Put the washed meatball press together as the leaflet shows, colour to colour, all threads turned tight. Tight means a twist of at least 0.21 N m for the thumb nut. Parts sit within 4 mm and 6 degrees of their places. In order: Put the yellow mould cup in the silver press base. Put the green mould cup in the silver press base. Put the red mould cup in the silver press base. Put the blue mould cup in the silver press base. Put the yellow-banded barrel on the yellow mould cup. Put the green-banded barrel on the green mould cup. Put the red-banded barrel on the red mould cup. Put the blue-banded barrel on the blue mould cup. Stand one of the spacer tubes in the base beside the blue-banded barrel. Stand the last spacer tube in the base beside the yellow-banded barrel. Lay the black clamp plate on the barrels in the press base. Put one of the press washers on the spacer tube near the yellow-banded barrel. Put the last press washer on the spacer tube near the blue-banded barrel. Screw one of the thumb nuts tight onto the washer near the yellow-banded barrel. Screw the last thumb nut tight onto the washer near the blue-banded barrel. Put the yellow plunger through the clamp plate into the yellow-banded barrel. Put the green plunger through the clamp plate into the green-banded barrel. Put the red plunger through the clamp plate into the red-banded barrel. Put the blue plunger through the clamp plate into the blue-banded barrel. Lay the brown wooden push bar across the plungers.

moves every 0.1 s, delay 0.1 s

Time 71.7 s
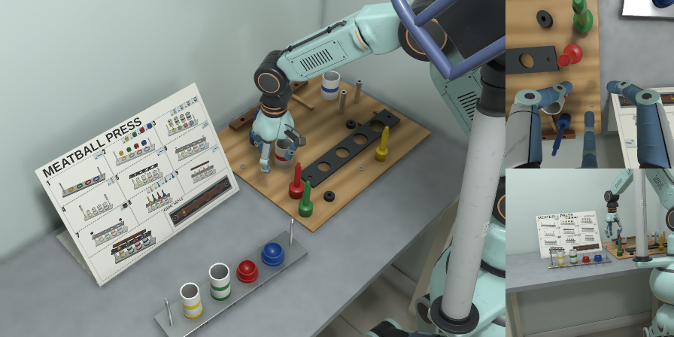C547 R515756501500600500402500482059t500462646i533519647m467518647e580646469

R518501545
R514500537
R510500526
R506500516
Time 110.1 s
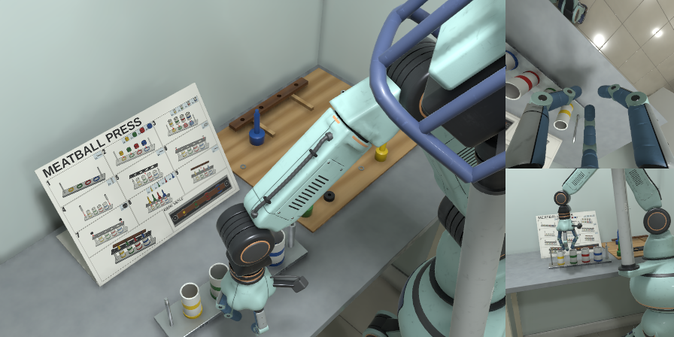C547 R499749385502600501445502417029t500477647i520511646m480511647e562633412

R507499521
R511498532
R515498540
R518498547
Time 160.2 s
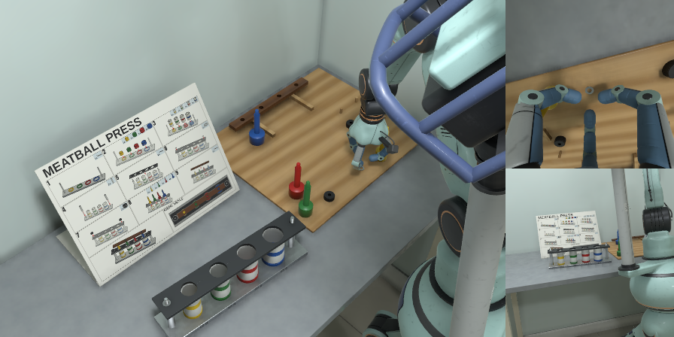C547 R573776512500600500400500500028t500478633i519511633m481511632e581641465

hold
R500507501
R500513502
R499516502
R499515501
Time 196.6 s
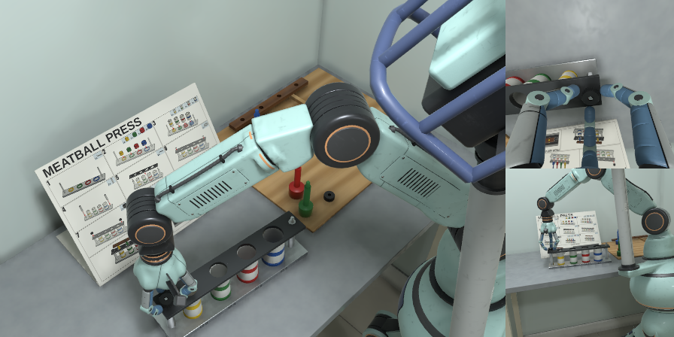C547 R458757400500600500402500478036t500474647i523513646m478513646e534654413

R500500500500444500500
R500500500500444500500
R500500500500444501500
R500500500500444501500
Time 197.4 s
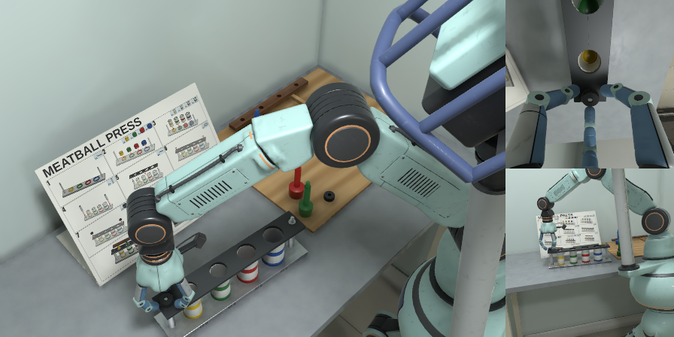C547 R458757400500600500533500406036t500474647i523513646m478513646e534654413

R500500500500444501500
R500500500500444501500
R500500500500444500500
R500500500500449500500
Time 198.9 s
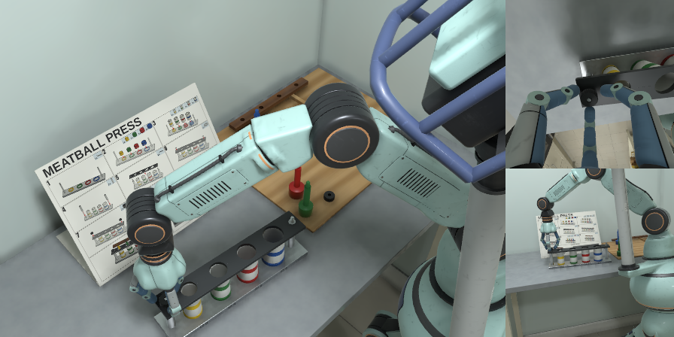C547 R458757400500600500600500500036t500474647i523513646m478513646e534655413

hold
Rt500505500i492495500m503498500
hold
R500500500500501500500t500505500i496498500m504498500
R500500500500503500500t500505500i497498500m504498500
R500500500500507500500
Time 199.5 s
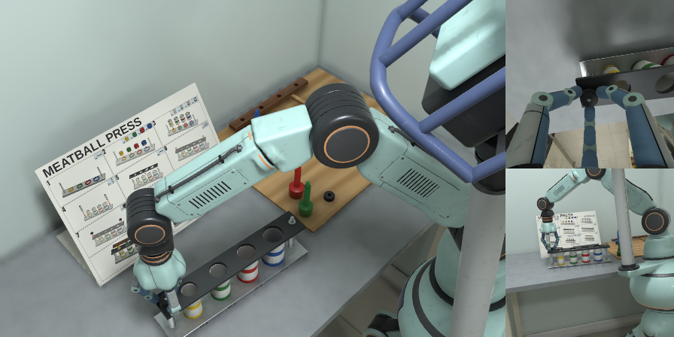C547 R458757400500600500600500499027t500479647i517510646m480511646e534655413

R501500500500514500500t500501500i499500500m500499500
R501500500500532500500t500505497i493497497m506496497
R500500500500550500500t500510495i487493493m512492494
R500500500500557500500t500512494i486493492m514491493
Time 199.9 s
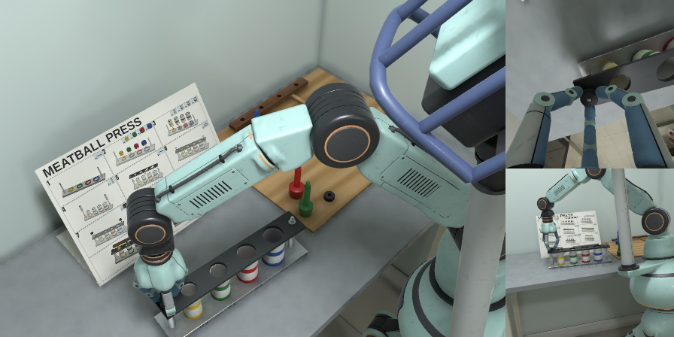C547 R458757400500600500596500472024t500480647i516509647m482511646e534654413

R500500500500559500500t500513494i485492491m515490492
R500499500500559500500i485492492
R499499500500558499500t500512495
R499499500500560499500
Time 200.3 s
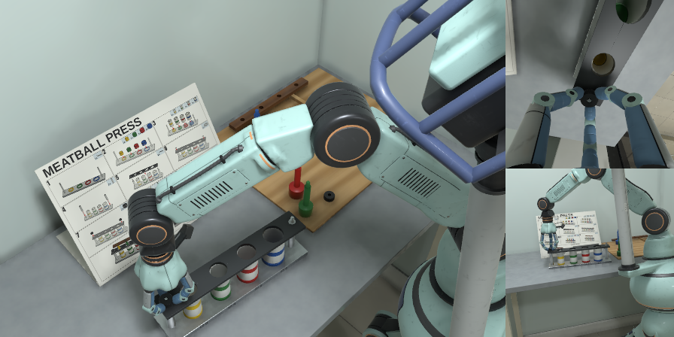C547 R458757400500600500541500409022t500481646i515509646m483511646e535654413

R499499501500559500500
R500499501500560500500
R500499501500560500500
R499500501500559500500
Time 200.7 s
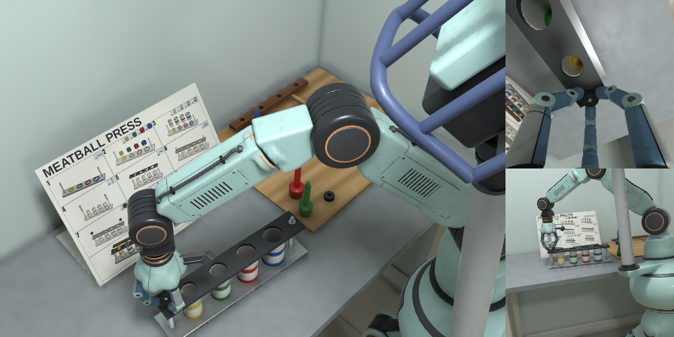C547 R458757399500600500455500411022t500482646i516509646m483511646e535654413

R499499501500559500500
R500499502500560499500
R500500502500559499500
R500499502500560500500m512489492
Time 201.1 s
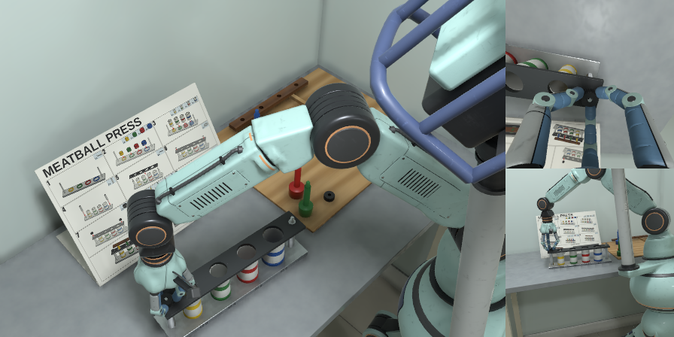C547 R458757399500600500401500489022t500481646i517509646m484511646e534655413

R500499502500560500500
R500500502500560500500i483492491
R501499502500559500500
R501499501500559500500
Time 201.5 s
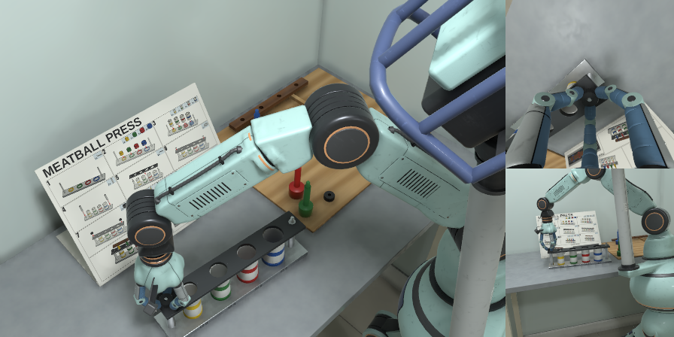C547 R458757399500600500430500571022t500481646i517508646m484510645e534655413

R501500501500559499500
R501499501500559499500
R501499501500558500500
R501499501500560500500
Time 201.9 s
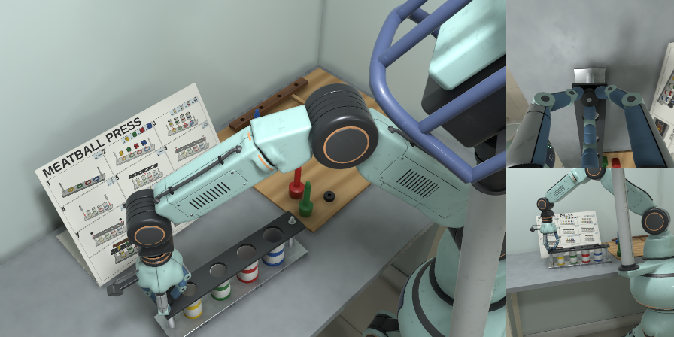C547 R458757400500600500510500599022t500481646i516508646m483510646e534655413

R501499501500560500500
R501500501500559499500
R501499500500555499500
R501499500500535500500
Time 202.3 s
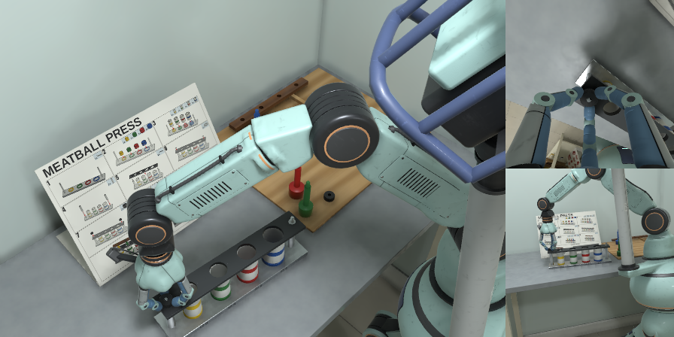C547 R458757400500600500584500555022t500481646i515508646m483509646e534655413

R501499500500512500500
Rt500511495i487494494m511492495
Rt500512494i486493492m512492493
Rt500510496i489494494m510493495
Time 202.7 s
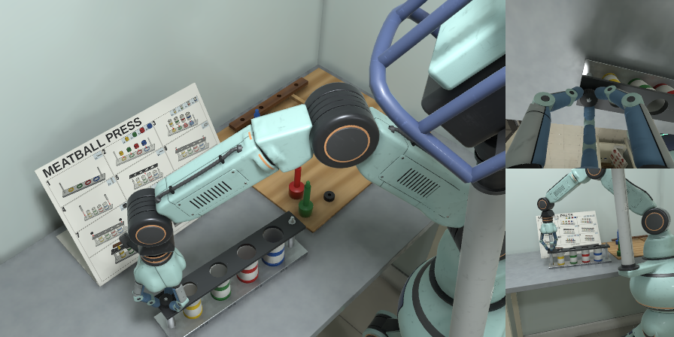C547 R458757400500600500593500536022t500480646i515509646m482509646e534655413

R501499500500499500500t500503498i496498498m504498498
R501499500500494500500t500499500i501500500m499500500
R500499500500475500500t500497500i503502500m497502500
R500500499500455500500t500496500i504502500m496503500
R500500499500445500500t500495500i507504500m495504500
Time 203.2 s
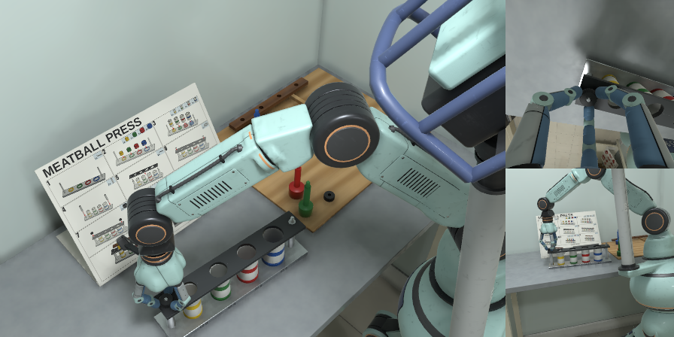C547 R458757400500600500581500559027t500478647i517510646m480510646e534655413

R500500500500444501500i505503500m498502500
R500500500500444501500
R500500500500444500500m500500501
R499500500500444500500
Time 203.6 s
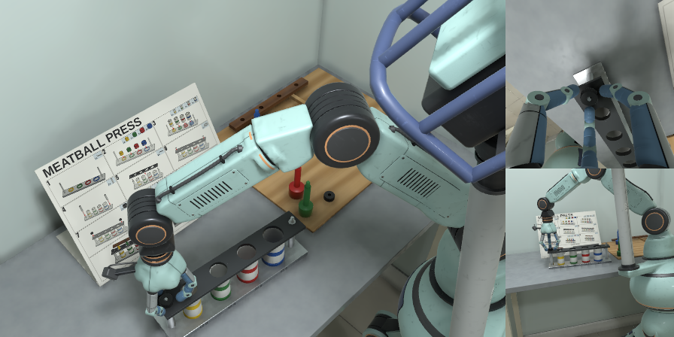C547 R458757400500600500510500599037t500473647i523513646m477513646e534655413

R499500500500444500500
R500500500500445500500
R500500499500445500500
R500500499500445500500
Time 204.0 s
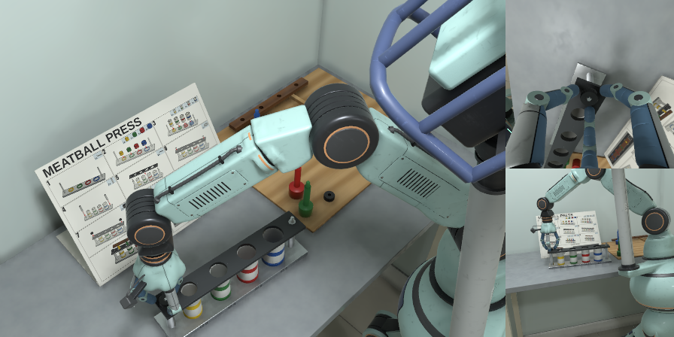C547 R458757400500600500432500574037t500473647i523513646m477513647e534655413

R500500500500445500500
R500500500500444501500
R500500500500443501500
R500500500500443500500
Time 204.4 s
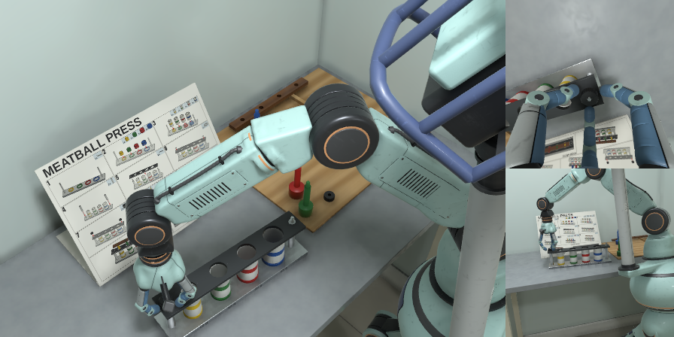C547 R458757399500600500401500510037t500473647i523513646m477513647e534655413

R500500500500444500500
R500500500500445500500
R500500500500444500500
R500500500500444500500
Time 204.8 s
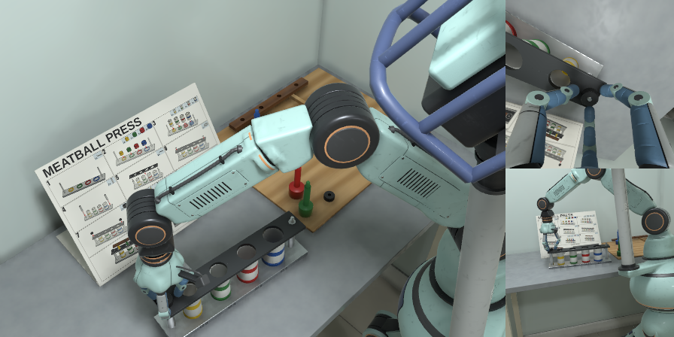C547 R458757399500600500434500425037t500473647i523513646m477513647e534655413

R500500500500445500500
R500500500500445500500
R500500500500444501500
R500500500500443501500
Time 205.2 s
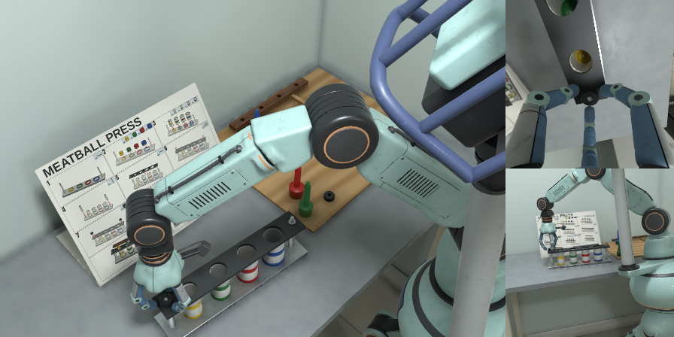C547 R458757399500600500501500400037t500473647i523513646m477513647e534655413

R500500500500443500500
R500500500500444500500
R500500500500445501500
R500500500500445501500
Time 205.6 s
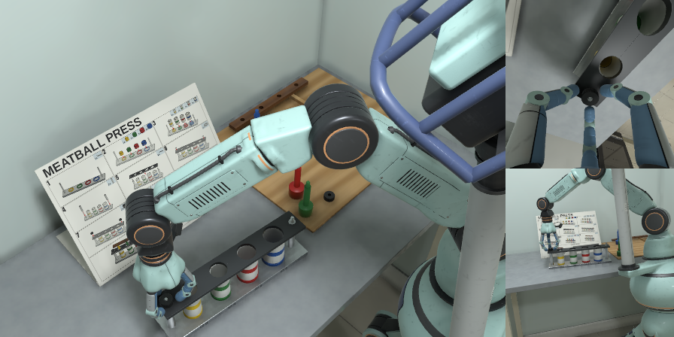C547 R458757399500600500582499443037t500473647i523513646m477513647e534655413

R500500500500447501500
R500500500500468500500
R500500500500489500500
hold
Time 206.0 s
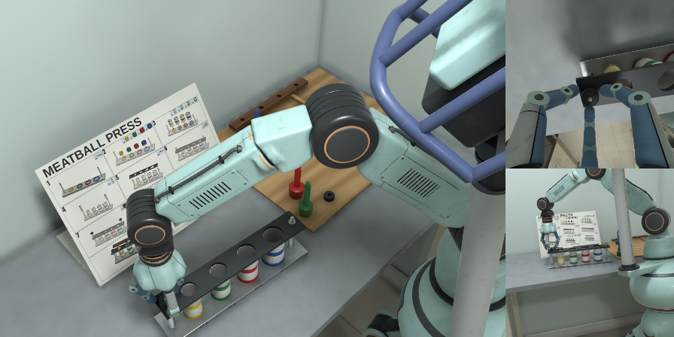C547 R458757399500600500600500498037t500473647i523513646m477513647e534655413

hold
Rt500505500i496498501m505497500
Ri492496501
R500500500500501500500t500505500i496498501m505497500
R500500500500502500500t500505500i495497500m505498500
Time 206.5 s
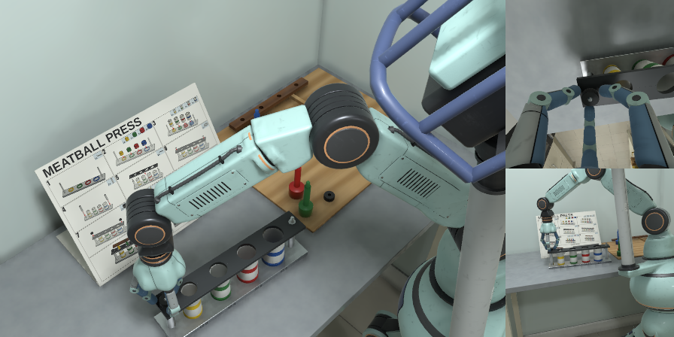C547 R458757399500600500600500500028t500477647i519511647m481511647e534655413

R500500500500507500500t500502499i497498498m504498498
R500500500500515500500t500505497i491495495m508496495
R500500500500532500500t500509495i486492492m513492492
R500500500500550500500t500510495i484492492m514491492
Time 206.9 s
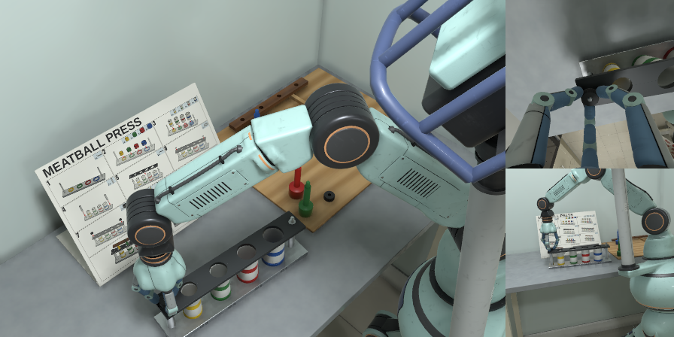C547 R458757399500600500599500488024t500480646i518509647m483510646e534655413

R500499500500558500500t500510496i484493492
R500499500500559499500m514491492
R499499500500560499500
R500499500500559500500m514491492
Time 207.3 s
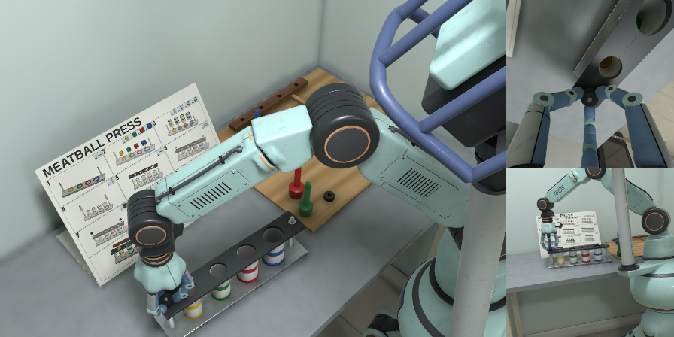C547 R458757399500600500551500414022t500481645i517509646m484510646e534655413

R500499500500558500500i484493492
R500499500500560500500
R500499500500559499500
R500499500500558499500
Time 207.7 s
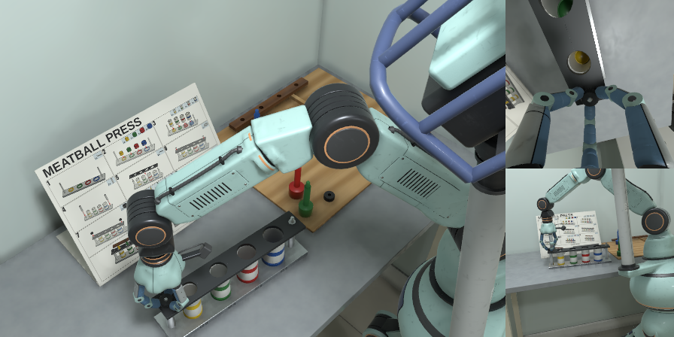C547 R458757399500600500464500407022t500481646i517509646m484510646e534655413

R500499500500559500500
R500499500500560500500
R500499500500559500500
R500499500500559500500
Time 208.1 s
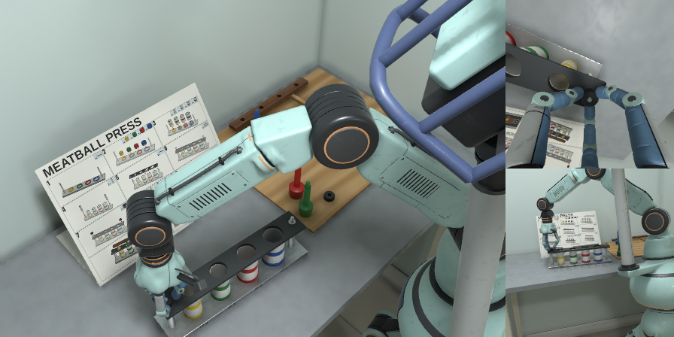C547 R458758399500600500405500468022t500481646i517509646m484509646e534655413

R500499500500559500500
R500499501500559500500
R500499500500560500500
R500499500500560500500t500511495i484494492m514490493
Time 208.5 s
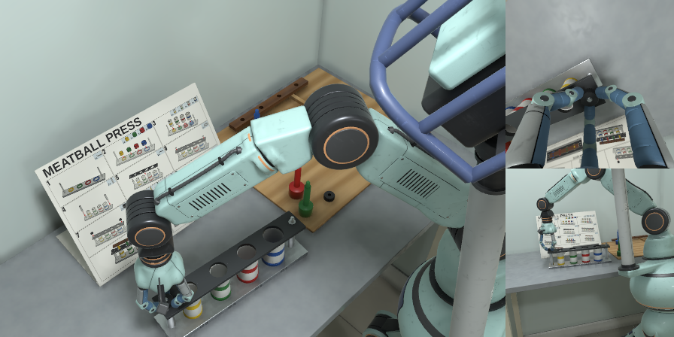C547 R458758399500600500410500543022t500481646i517509646m484509646e534655413

R500499500500560500500
R500499500500559500500
R500499500500559500500
R500500500500559500500
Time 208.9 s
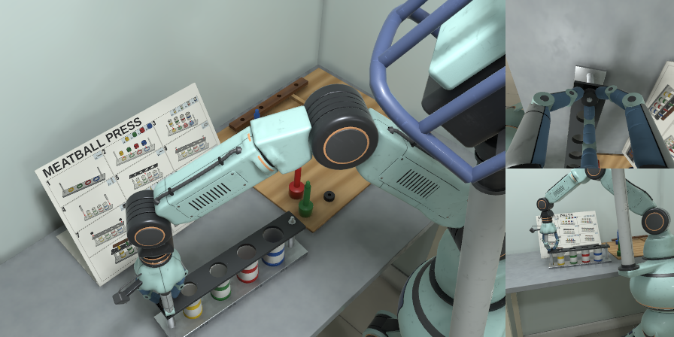C547 R458758399500600500478500598022t500481646i516509646m483509646e534655413

R500500500500559500500
R500499500500559500500
R500499500500559500500
R500500500500555500500
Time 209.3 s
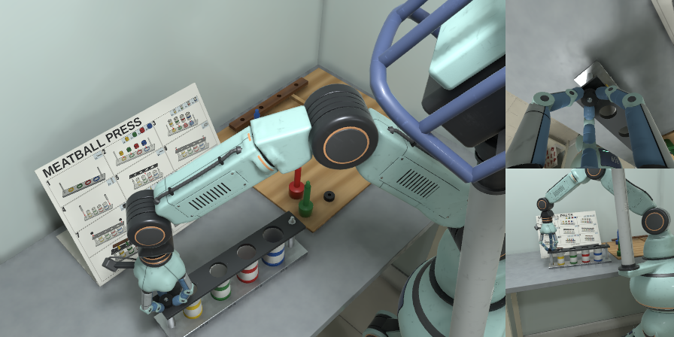C547 R458758399500600500562500579022t500481646i516510646m483509646e534655413

R500499500500536500500
hold
hold
hold
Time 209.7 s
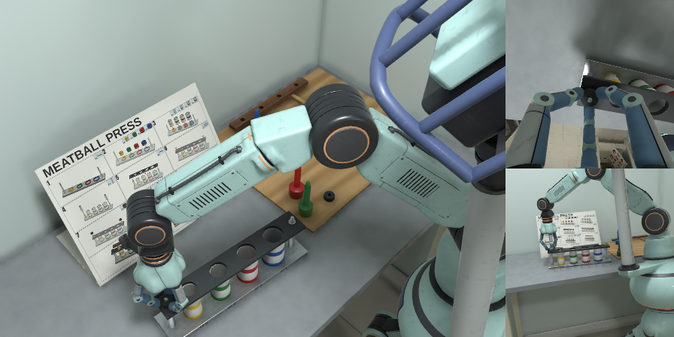C547 R458758400500600500593500537022t500481646i516510646m483509646e534655413

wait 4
Rt500505498i492496497m508495497
R500498500500495500500t500499500i499500500m501500500
R500499500500474500500t500498500i502501500m498501500
R500499500500453500500t500496500i503502500m497502500
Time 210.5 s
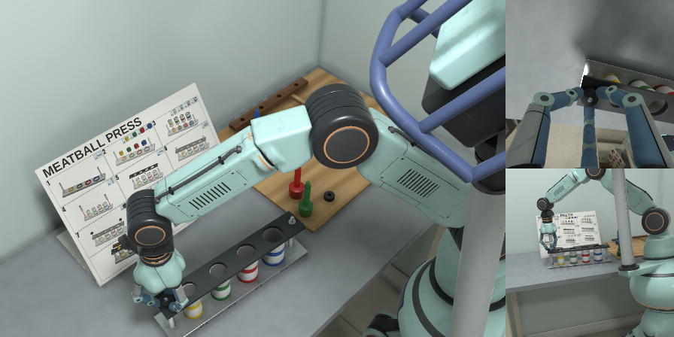C547 R458757400500600500590500545024t500480646i517511647m482509647e534655413

R500500500500444500500t500495500i506502499m496504499
R500500500500442501500t500495500m496504499
R500500500500441501500i504501500m497502500
R501500500500442500500m499501500
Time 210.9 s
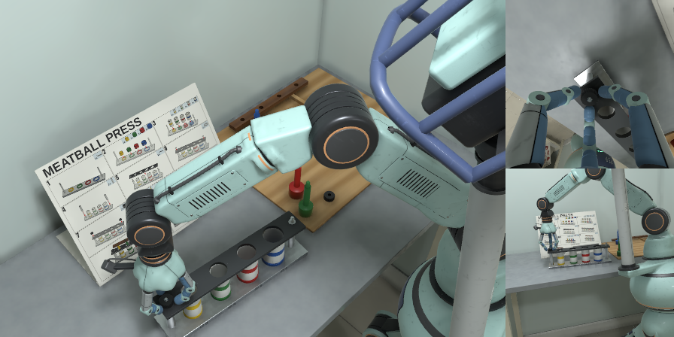C547 R458757399500600500527500596035t500474646i522513646m477513646e534655413

R500500500500441500500t500500501
R500500500500441500500
R500500500500441500500
R500500500500442500500
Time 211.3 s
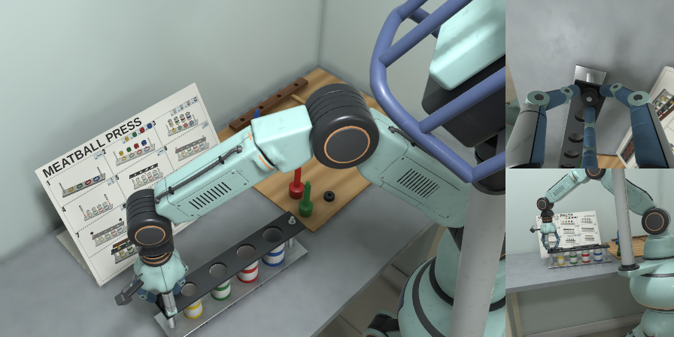C547 R458757399500600500442500582037t500474647i523513646m477513646e534655413

R500500500500442500500
R500500500500442500500
R500500500500442500500
R500500500500442500500
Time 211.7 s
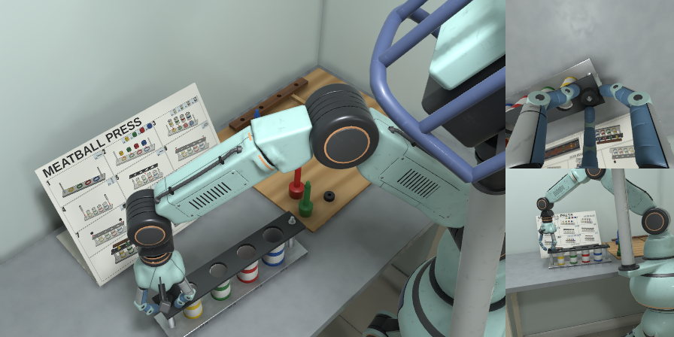C547 R458757399500600500402500518037t500474647i523513646m477513646e534655413

R500500500500441500500
R500500500500442500500
R500500500500441500500
R500500500500441500500
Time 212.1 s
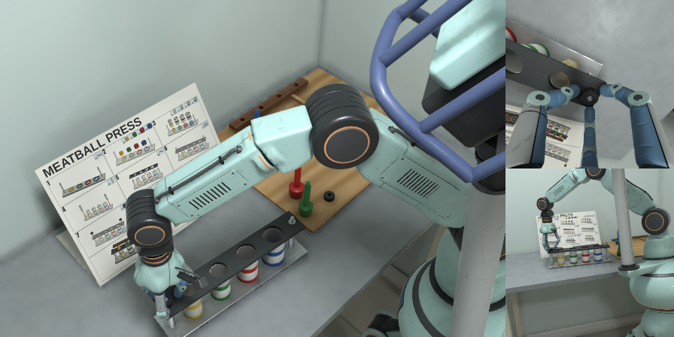C547 R458757399500600500430500428037t500474647i523513646m477513646e534655413

R500500500500441500500
R500500500500441501500
R500500500500442501500
R500500500500441500500
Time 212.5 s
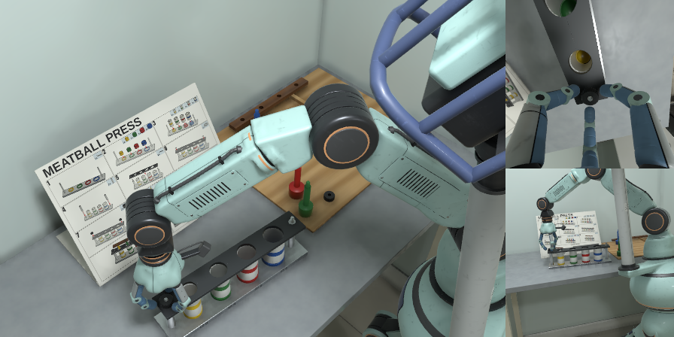C547 R458757399500600500500500400037t500474647i523513646m477513646e534655413

R500500500500441500500
R500500500500445500500
R500500500500466500500
R500500500500488500500
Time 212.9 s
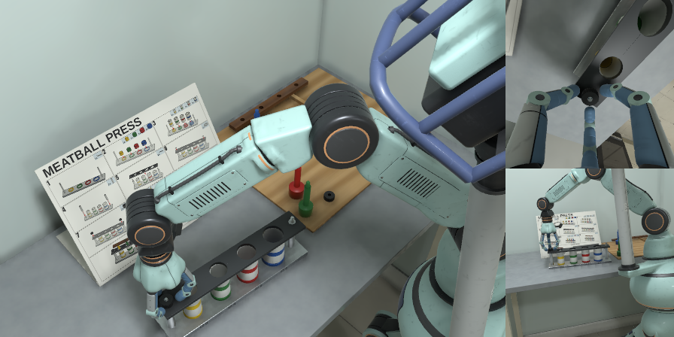C547 R458757400500600500576500435037t500474647i523513646m477513646e534655413

hold
hold
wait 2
R500501500
hold
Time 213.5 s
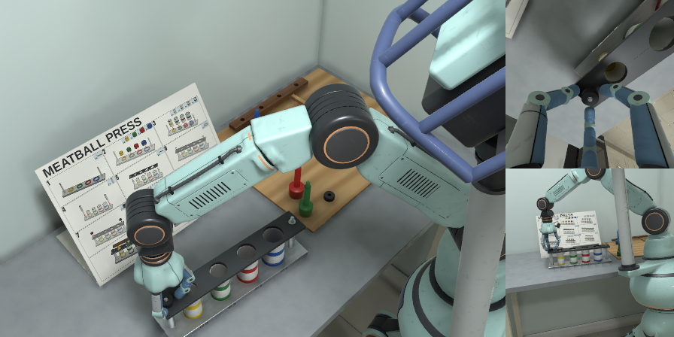C547 R458757400500600500583500444037t500474647i523513646m477513646e534655413

hold
hold
Rt500506500i496498500m504498500
R501500500500501500500
Rt500506500i496498500m504498500
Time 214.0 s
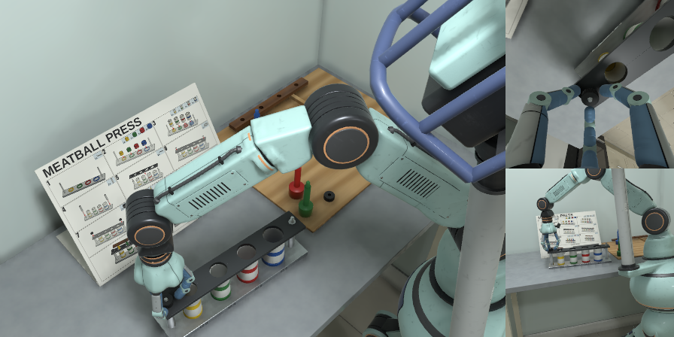C547 R458757400500600500582500443030t500478647i521512646m479512646e534655413

R500500500500502500500i496498500m504498500
R500500500500507500500t500501499i496498500m504498500
R500500500500515500500t500505498i495497498m505497498
R500500500500531500500t500510496i490495495m510494495
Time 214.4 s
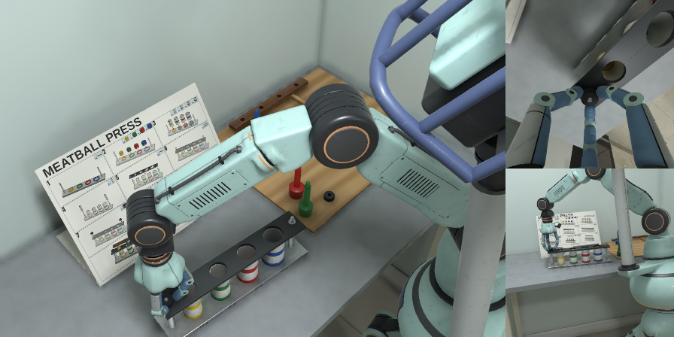C547 R458757400500600500575500434024t500480647i517509647m482511647e534655413

R500500500500547500500t500512495i488494493m512492493
R500500500500556500500i488494493
R500500500500558500500t500511495
R500499500500558500500m511491494
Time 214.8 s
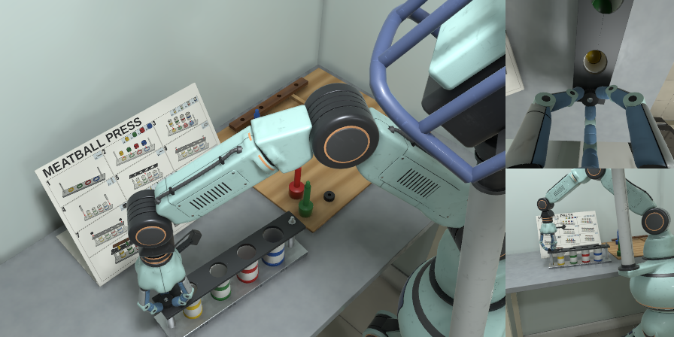C547 R458758400500600500507500400022t500482646i517509645m484511646e534655413

R500499500500557499500i487494494m511491493
R499500500500557499500
R499500500500558500500
R500499500500558500500t500512495i486493493
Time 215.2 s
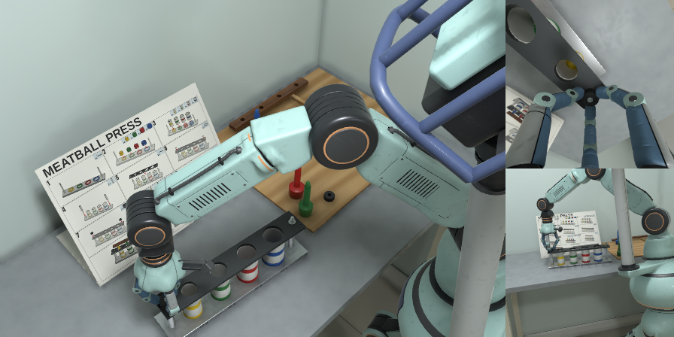C547 R458758400500600500437501422022t500482646i517509646m484510645e534655413

R500499500500556500500t500512494m511491493
R499499500500558500500m512490493
R500499500500556500500
R500499500500556500500
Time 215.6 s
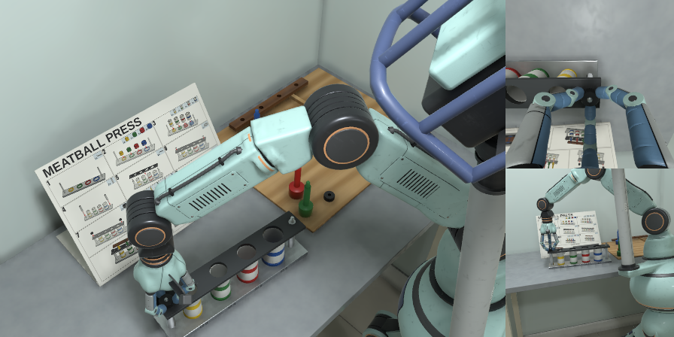C547 R458758399500600500400500507022t500482646i517509646m484510645e534655413

R500499500500553500500t500513494i485493492
R500499501500534500500
Rt500509496i489496495m507492496
Rt500510496i488496495m508491495
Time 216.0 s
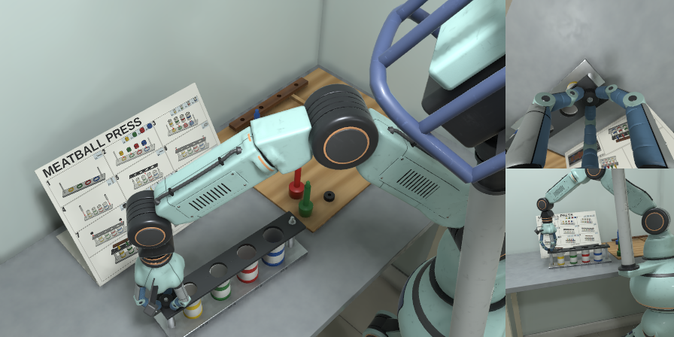C547 R458758399500600500417500555022t500482646i517508646m484511645e534655413

Rt500511495i486495493m510490494
R500499500500504500500t500514494i484494492m512488493
R500499500500522500500
R500499501500542500500t500513494
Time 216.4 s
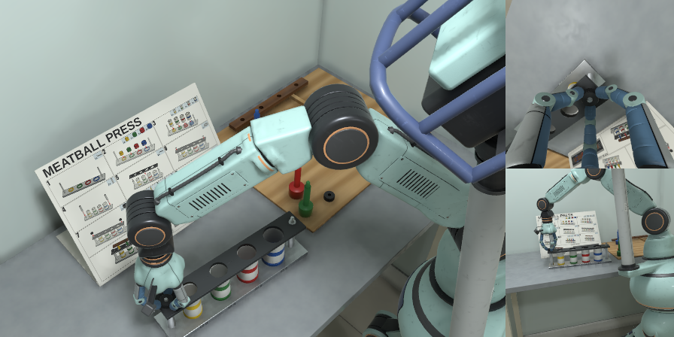C547 R458758399500600500425500566022t500482646i517509646m484510646e534655413

R500499501500552500500t500510495i487496494m508490494
R500499500500550500500t500509496i489498495m506491496
R500499500500531500500t500510495i487498494m507490495
R500499500500511500500t500512494i485498493m508488494
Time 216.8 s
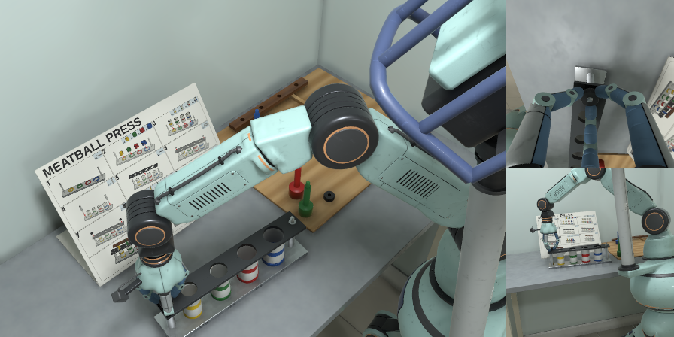C547 R458758399500600500480500598023t500481646i518507646m485512646e534655413

Rt500513494i483498493m508486493
Rm509485493
Rt500514494i482498492m510484492
hold
R500499501m509483492
hold
R500498501t501513494i482499492m508483492
hold
Rt501513494i482500493m508483493
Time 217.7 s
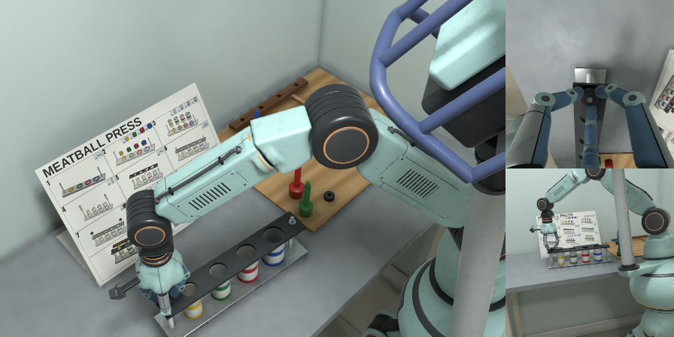C547 R458758399500600500481500598022t500481646i518507645m484511646e534655413

hold
R500499501500507500500
R501499501500518500500
R501499501500520500500t501512494i484500493m508484492
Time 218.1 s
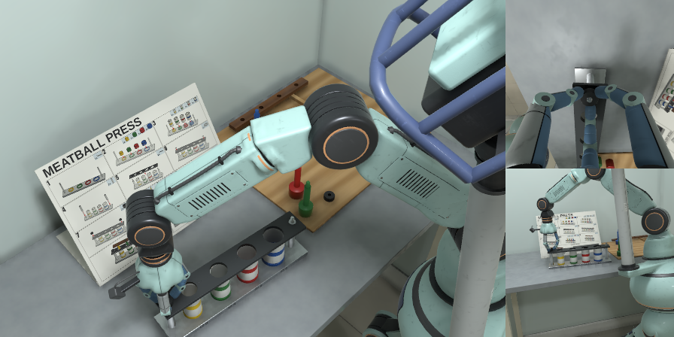C547 R458758399500600500484500599022t500481646i517508645m484510646e534655413

R501499501500512500500
Rt501512495i484501494m507484493
Rt501513494i483502493m509486493
Rt501514494i481500492m512492493
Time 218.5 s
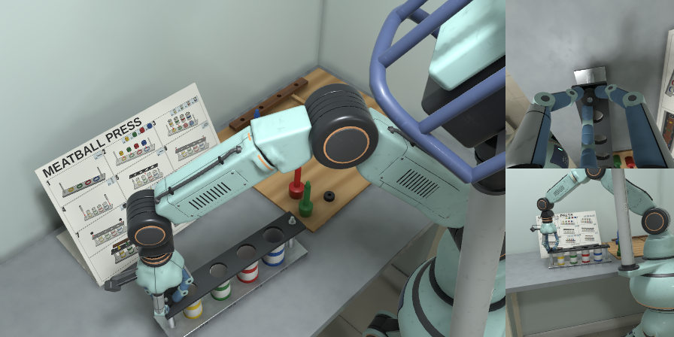C547 R458758399500600499502501600022t500481646i517508646m481504645e534655413

R500499501501507500500t501513494m513493493
R500499501501518500500t501513494
R501499502500519500500t501512494m513493493
R501499502500511500500
